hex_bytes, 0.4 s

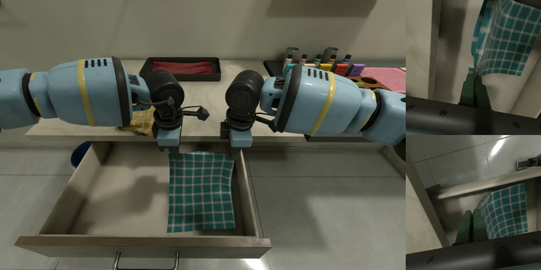R 91 402 323, 1 100 0, -1 0 -100, 4. L -81 402 326, 0 100 0, 0 0 -100, 3. Base. Head 0 45. Camera 1203, 0 71 71, 100 0 0

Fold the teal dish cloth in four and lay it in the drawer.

7FF7447A7800800800F548047467A9800800800F7D800800800800800
